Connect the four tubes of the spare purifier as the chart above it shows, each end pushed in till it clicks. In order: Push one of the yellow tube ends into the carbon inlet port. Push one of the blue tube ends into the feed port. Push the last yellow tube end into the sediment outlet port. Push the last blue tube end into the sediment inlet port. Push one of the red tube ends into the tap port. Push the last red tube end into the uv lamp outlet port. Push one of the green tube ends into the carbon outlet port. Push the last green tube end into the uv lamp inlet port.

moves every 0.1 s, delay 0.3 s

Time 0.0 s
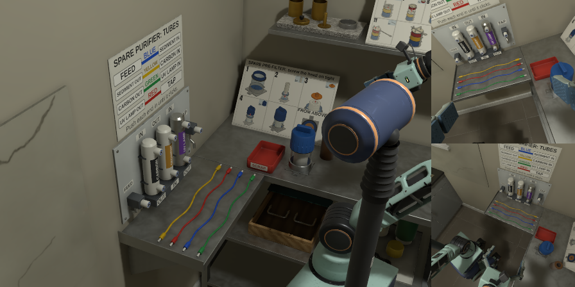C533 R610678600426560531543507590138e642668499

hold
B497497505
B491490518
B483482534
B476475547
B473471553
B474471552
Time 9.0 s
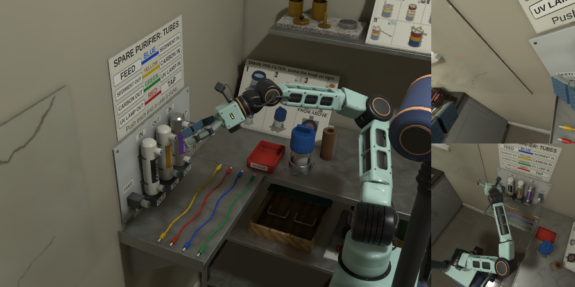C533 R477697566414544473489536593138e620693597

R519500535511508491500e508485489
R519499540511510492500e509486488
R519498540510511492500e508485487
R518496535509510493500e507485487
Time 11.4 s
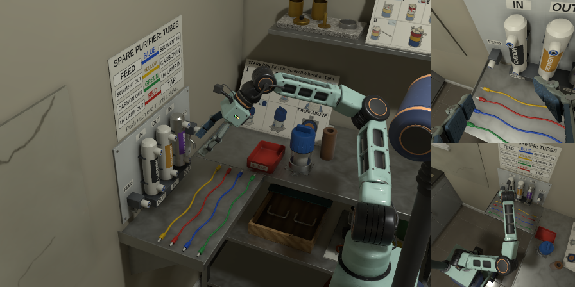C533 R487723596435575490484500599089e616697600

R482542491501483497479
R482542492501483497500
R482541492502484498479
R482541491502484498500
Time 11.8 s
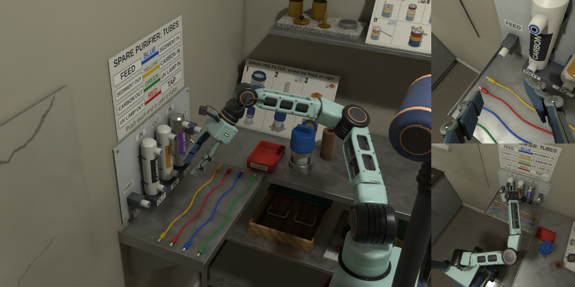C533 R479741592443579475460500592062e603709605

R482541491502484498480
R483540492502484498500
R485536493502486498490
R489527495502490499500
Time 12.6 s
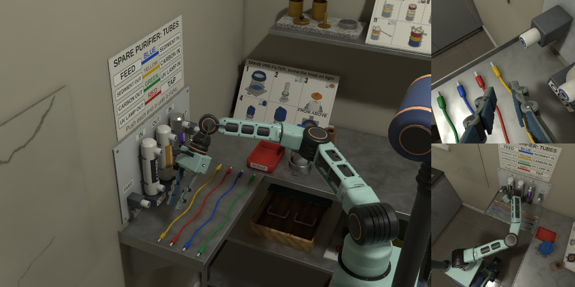C533 R466771586462583458426501567025e578726604

hold
R497504496
R494510490
R490518483e490511498
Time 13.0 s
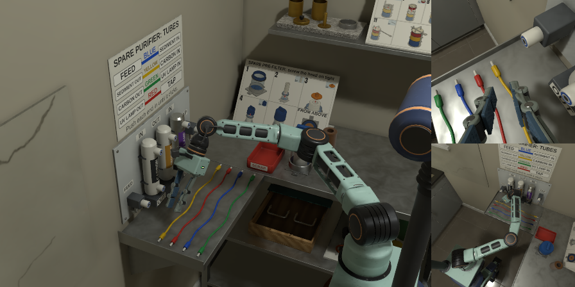C533 R466772586462583458425500566025e578726604

R486523478499499500500
R486525477
R487524480
R491520485500500500500
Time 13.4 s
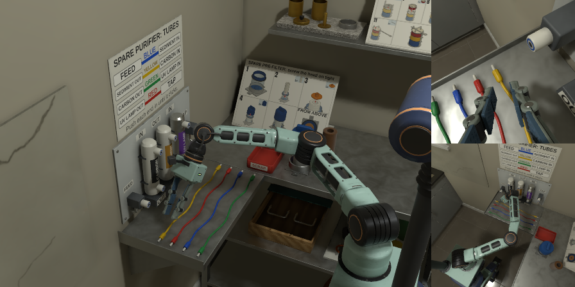C533 R462779579463583457425500566025e575731603

R494515491
R497510495
R498507497
R499503499
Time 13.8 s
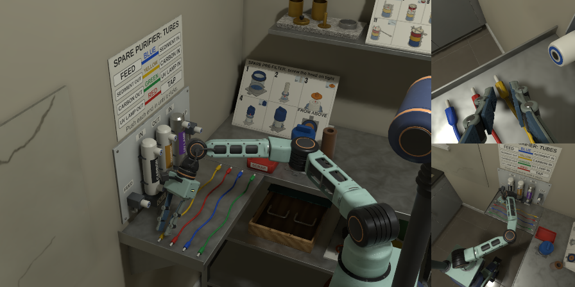C533 R457788572463583457425501566025e571734602

hold
R499502500500500500490
R499502500500500500490
R499502500500500500490
R500502500500500500482
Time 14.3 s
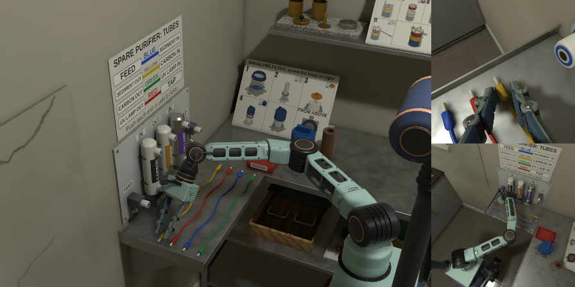C533 R457789572463583457425500566025e570735602

hold
hold
hold
hold
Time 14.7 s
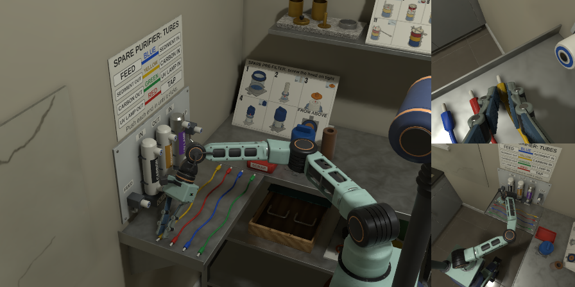C533 R457789572463582457425500566015e570735602

hold
hold
R500496500
R501489500500501499500
R501476499500503500500
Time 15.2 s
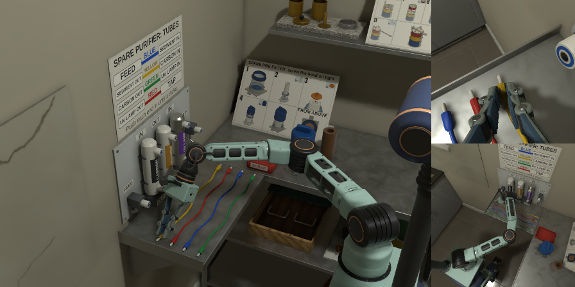C533 R457789572463582457425500566014e570735602

R502465499500506500500
R501457500500508500500
R499452500500510500500
R498450500500511500500e505472498
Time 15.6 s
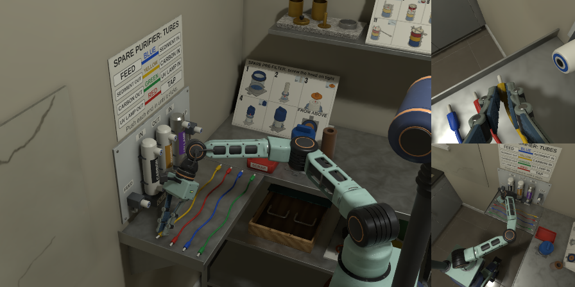C533 R457782571462583459427500568014e572729602

R499449499500511500500
R499450500499511500500
R499451500500511500500
R499456502500512500500
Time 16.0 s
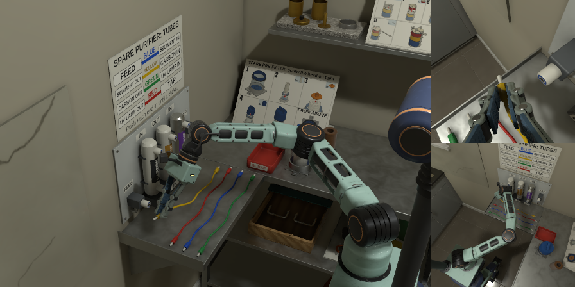C533 R457761571456583465438500579014e574716601

R501462504500514500500
R505473509500515500500
R507483512500516500500
R508490515500516500500
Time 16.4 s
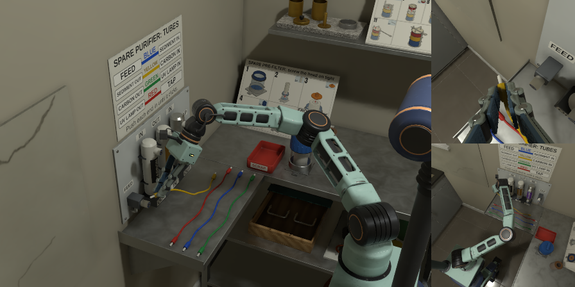C533 R457741572450583474453500588014e577703598

R509492516500517500500
R510492515500517500500
R509491515500517500500
R509492516500517499500
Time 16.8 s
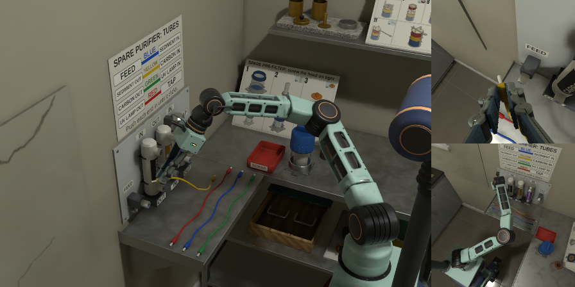C533 R460734577445583487476500597014e584694596

R509492516500518499500
R510492515500518500500e509483490
R509492514500517500500
R507493516501517500500
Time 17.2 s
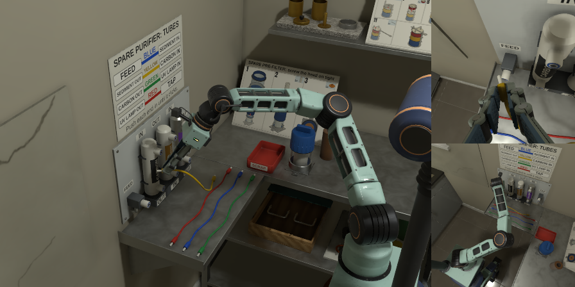C533 R464730584444583501502500600014e590685592

R504495516501517499500
R501498514500516499500
R499500513500515500500
R498500510500512500500
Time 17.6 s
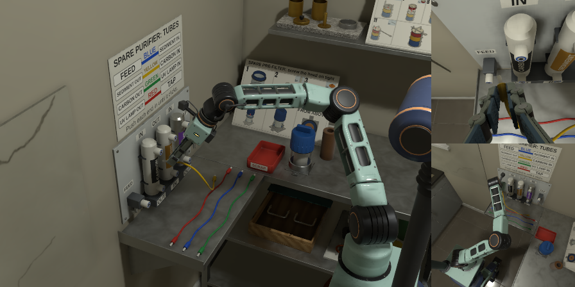C533 R467727591446583516529500596014e591679587

R498500506500507500500
R499501503501503500500
hold
hold
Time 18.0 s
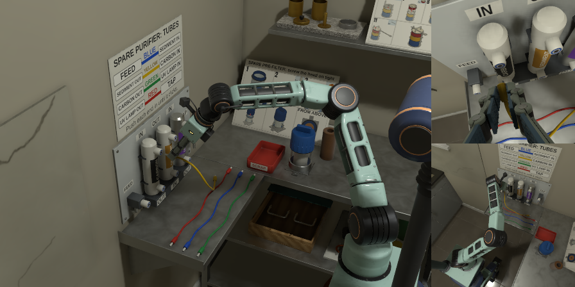C533 R467727596451583526547500588014e588675584

hold
hold
hold
hold
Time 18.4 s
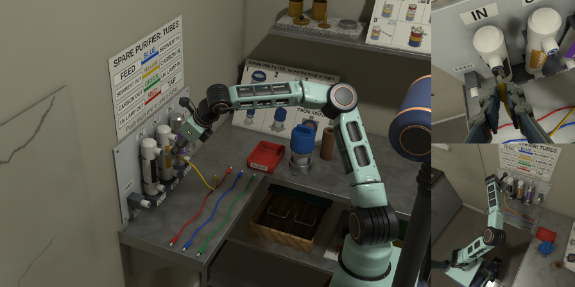C533 R467727596451583528548499588014e588675583

hold
hold
hold
hold
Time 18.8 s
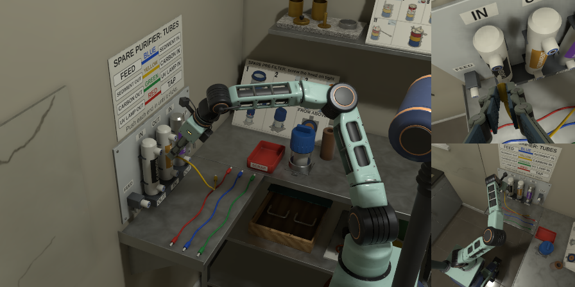C533 R467727596451583528548499588014e588675583

hold
hold
hold
R498500502499500500500
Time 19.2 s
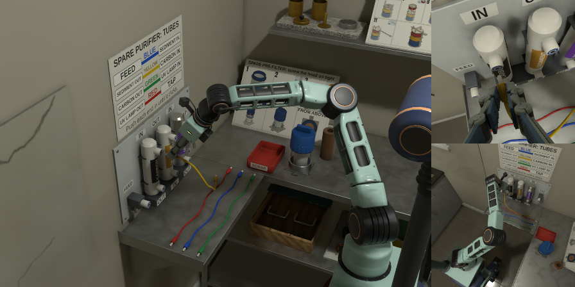C533 R467727596451583528548499588014e588675583

R495500503499500501500
R494500504
R494499504
R493500504
